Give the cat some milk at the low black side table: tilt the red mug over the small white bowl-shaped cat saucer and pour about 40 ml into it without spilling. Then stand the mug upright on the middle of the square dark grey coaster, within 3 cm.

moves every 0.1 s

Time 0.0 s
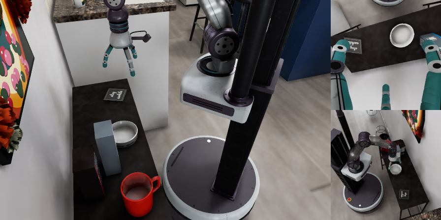C541 R469605433500600500455500411119t500431623i559534623m441534623e518519438

R501500501
R501500497500499500500
R502501492500496500500
R504503480500491500500
R507505468500486500500
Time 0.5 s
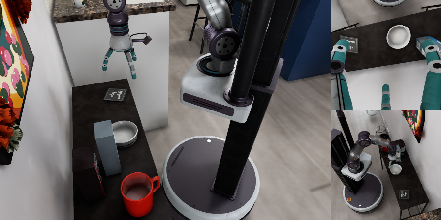C541 R470606430500600500460500408119t500431623i559534623m441534623e518519436

R510508455500481500500
R512511446500477500500
R513514440500474500500
R515516438500474500500
R516518438500475501500
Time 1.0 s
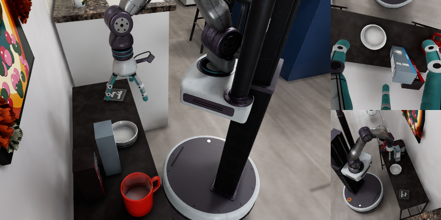C541 R477613400500600500502500400119t500431623i559534623m441534623e517521424

R518520439499476501500
R518522440499477500500
R517524441500478500500
R514526441500479500500
R511528441499480501500
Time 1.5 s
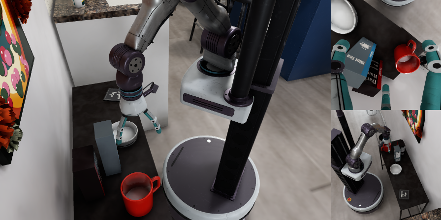C541 R486624370501600501539501408119t500431623i559534623m441534623e516531405

R507529442499482501500
R503530443499484501500
R500529448499487500500
R497526456499489501500
R496520467499492501500
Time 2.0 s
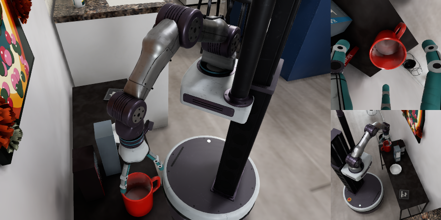C541 R487638344500600501560500420119t500431623i559534623m441534623e514551387

R496513479499495501500
R498507489
hold
R499501500
hold
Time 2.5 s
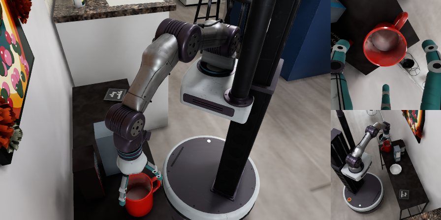C541 R486641340500600500562500422119t500431623i559534623m441534623e514558383

hold
R500499501
hold
R500498502
hold
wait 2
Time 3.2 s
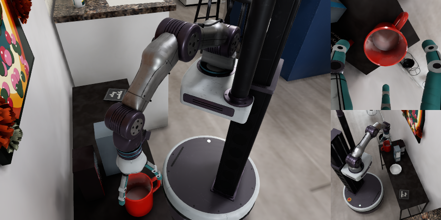C541 R486641340500600500562500422119t500431623i559534623m441534623e514558383

R501504502
R502510503t500505500i496498500m504498500
R502519503
R502526503t500504500i496498500m504498500
R502529503t500503500i496498500m504498500
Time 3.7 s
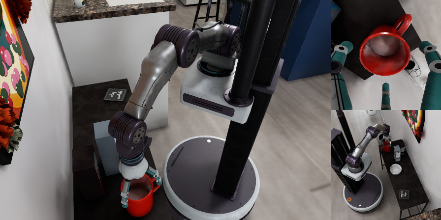C541 R487647340500600500562500422114t500436623i555532623m445532623e513561382

R501528502t500503500
R501522501t500503500
R500514501t500507502i490494502m510494502
R500506501t500501500i499500500m501500500
Rt500509501i487493501m513493501
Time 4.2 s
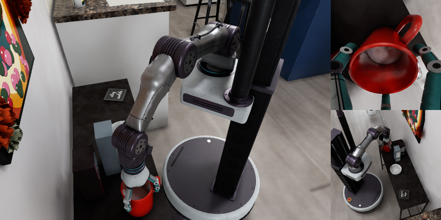C541 R487657340500600500562500422099t500442624i548528625m452528625e512568381

Rt500497499i503502499m497502499
Rt500502499i500500499m500500499
Rt500508498i494497498m506497498
Rt500512499i493496499m507496499
Rt500503500i491495499m509495499
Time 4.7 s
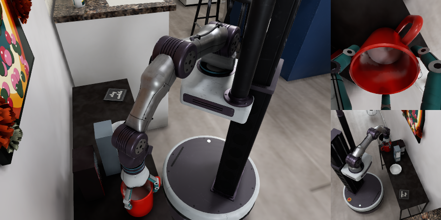C541 R487657340500600500562500422088t500448623i543525623m457525623e512568381

Rt500506501i492495500m508496500
Rt500521499i474485496m526485496
Rt500536494i459476487m541477487
Rt500539491i455474482m544474482
Rt500538492
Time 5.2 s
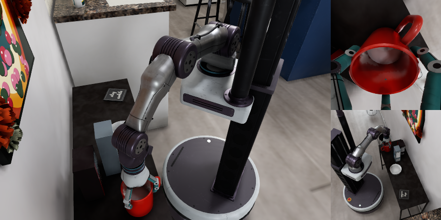C541 R487657340500600500562500422084t500449623i542524623m459524623e512568381

R500497502
R500494502
R500488501
R501482501
R501480501
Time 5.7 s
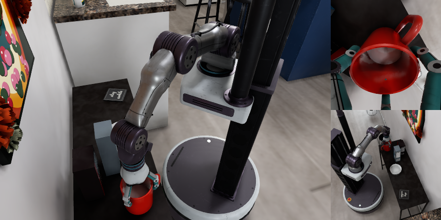C541 R487653341500600500562500422084t500449623i542524623m459524623e513565381

R500479501
R500484501
R500489501
hold
R500496501
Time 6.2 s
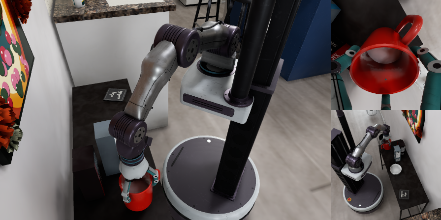C541 R487648340500600500562500422084t500449623i542524623m459524623e513561382

hold
hold
hold
R502498506500498500500
R504498511500496500500
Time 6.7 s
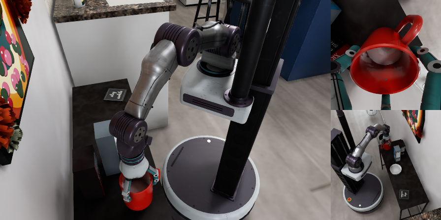C541 R487648342500600500564500423084t500449623i542524623m459524623e513560382

R506497521500493500500
R508496529500490500500
R509494540500486500500
R510493549499483501500
R509492554498483502500
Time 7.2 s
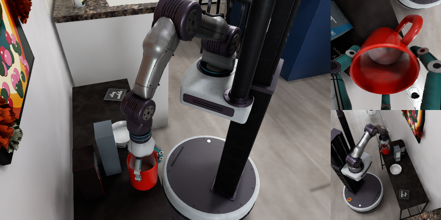C541 R491646360498600498579500439084t500449623i542524623m459524623e514547389

R507491555498484502500
R503489555498486504500
R499487556497488505500
R494485555496490508500
R489483554496493510500
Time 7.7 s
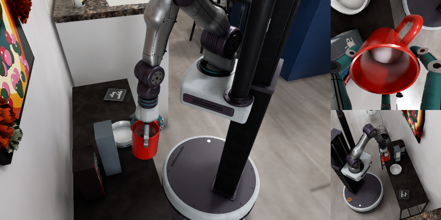C541 R491641384491599492590505456084t500449623i542524623m459524623e513533405

R483482552496495512500
R477483550497495514500
R470487546499494516500
R466491540501492516500
R463497531503490515500
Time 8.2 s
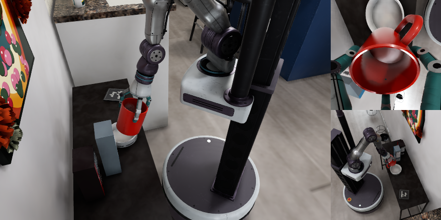C541 R477635406467593485591527467084t500449623i542524623m459524623e510527421

R462502522505488514500i456473482
R462507514506487513500i456473482
R463510508506486511500i456473482
R464512504507486511500i456473482
R465512502507486511500i456473482
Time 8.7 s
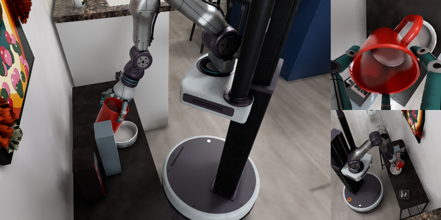C541 R459639409453587484588547492084t500449623i542524623m459524623e501534424

R472511502505489511500i456473482
R479510501504492510500i456473482
R489509502501495510500i456473482
R496509502499498511500i456473482
R501510502497500513500i456473482
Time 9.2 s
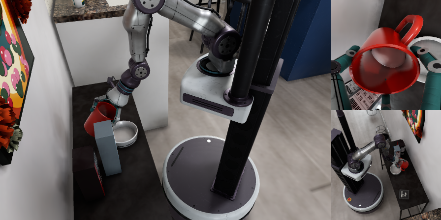C541 R451645409440578481579562503084t500449623i542524623m459524623e493543423

R503511502496500514500i456473482
R504510503496500515500i456473482
R504508503496500515500i456473482
R504506503496500513500i456473482
R504504502496500512500i456473482
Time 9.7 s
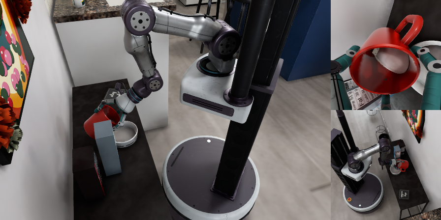C541 R452649409425562477564577498084t500449623i542524623m459524623e486558421

R503502502497500509500i456473482
R503501502498500506500i456473482
Ri456473482
Ri456473482
R500499501500500501500i456473482
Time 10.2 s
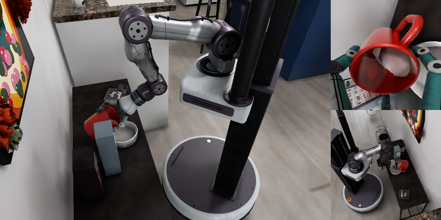C541 R453650409420555475557582496084t500449623i542524623m459524623e484564420

Ri456473482
Ri456473482
Ri456473482
Ri456473482
Ri456473482
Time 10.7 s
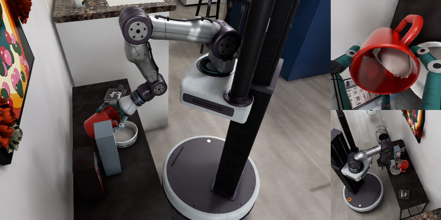C541 R452650409420555475557582496084t500449623i542524623m459524623e484564420

Ri456473482
Ri456473482
Ri456473482
Ri456473482
Ri456473482
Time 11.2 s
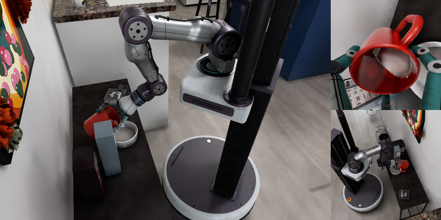C541 R452650409420555475557582496084t500449623i542524623m459524623e484564420

R501498502500500502500i456473482
Ri456472482
R502498502499500503500i456472482
R502499502499500504500i456472482
R502500502498500505500i456472482
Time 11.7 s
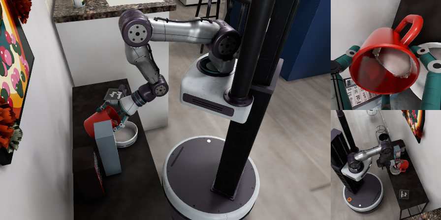C541 R453650409418552475554584495084t500449623i542524623m459524623e484566420

R502501502498500505500i456472482
R503500501498500505500i456472482
R503500502499500505500i456472482
R503500502499500505500i456472482
R502501502499500505500i456472482
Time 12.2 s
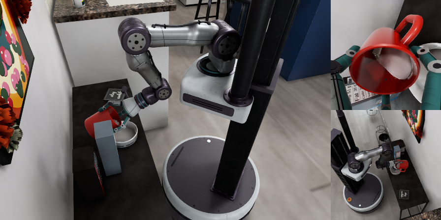C541 R453651410415545474548587493084t500449623i542524623m459524623e482572420

R502501501499500505500i456472482
R502501502498500506500i456472482
R503500502498500506500i456472482
R503500502499500505500i457472482
R502500501499500505500i457472482
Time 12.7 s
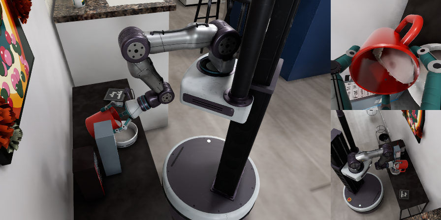C541 R454651410411537473540591491084t500449623i542524623m459524623e482579419

R502501502499500505500i457472482
R502501502499500505500i457472482
R502500502499500504500i456472482
R502499501499500503500i457472482
Ri457472482
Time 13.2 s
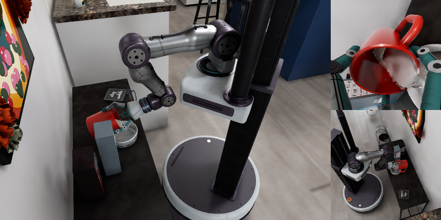C541 R455652410409531472535593489084t500449623i542524623m459524623e481584419

Ri457472482
Ri457472482
Ri457472482
Ri457472482
Ri457472482
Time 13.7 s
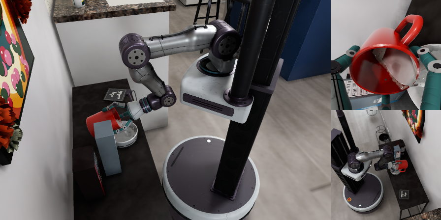C541 R455652410409531472535593489084t500449623i542524623m459524623e482584419

Ri457472482
Ri457472482
Ri457472482
Ri457472482
Ri457472482
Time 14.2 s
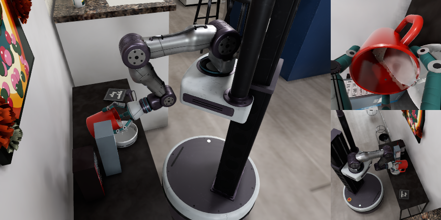C541 R455652410409531472535593489084t500449623i542524623m459524623e482584419

Ri457472482
Ri457472482
Ri457472482
Ri457472482
Ri457472482
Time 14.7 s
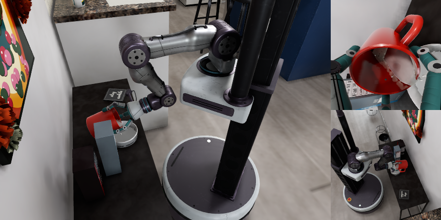C541 R455652410409531472535593489084t500449623i542524623m459524623e482584419

Ri457472482
R500498501500500500500i457472482
R500497501500500498500i457472482
R498496501501500495500i457472482
R497495500503500491500i457472482
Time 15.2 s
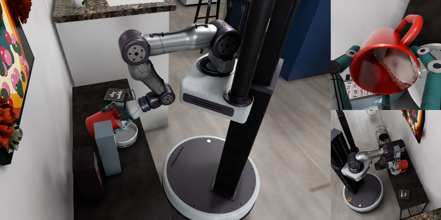C541 R454652410411536472540591490084t500449623i542524623m459524623e482581419

R496493500504500488500i457472482
R495491500504500485500i457472482
R495490500504500485500i457472482
R496491500504500486500i457472482
R497491501504500488500i457472482
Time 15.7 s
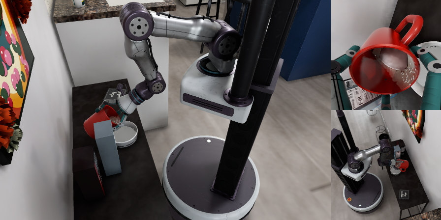C541 R452649409423559476561579497084t500449623i542524623m459524623e485562420

R497491503503500489500i457472482
R496489506503502489500i457472482
R494487510503503488500i457472482
R491483519503505487500i457472482
R489480528503508486500i457472482
